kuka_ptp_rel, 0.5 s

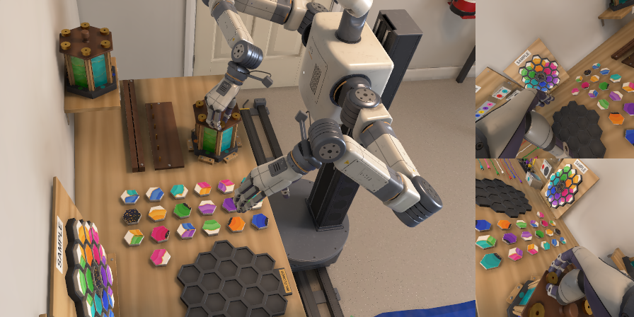R joints 103 15 -93 114 68 -70 71, 441 97 162, -1 0 -100, 82 57 -1, 18, tips 14 30 124, 24 64 125, 6 63 125, -10 41 57, -21 40 52. L joints 88 93 -52 105 92 -89 13, 430 498 308, 0 0 -100, -100 0 0, 96, tips 15 12 123, 21 -106 124, 4 -106 125, -13 -107 122, -28 -104 102. Torso joints 625. Base. Camera 723 1140 1197, -22 -64 -74, -97 21 11

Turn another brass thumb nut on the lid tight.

R: PTP_REL {A1 3.02, A2 -18.03, A3 -1.88, A4 -15.44, A5 12.50, A6 -31.62, A7 51.78}
R: GRIP(3.4)
R: SET_thumb({thumb_x 0.5, thumb_y -1.7, thumb_z 0.9})
R: SET_ring({ring_x -0.9, ring_y 1.3, ring_z -1.1})
L: PTP_REL {A1 -0.01, A2 -0.23, A3 0.03, A4 -0.09, A5 -0.14, A6 -0.11, A7 0.08}
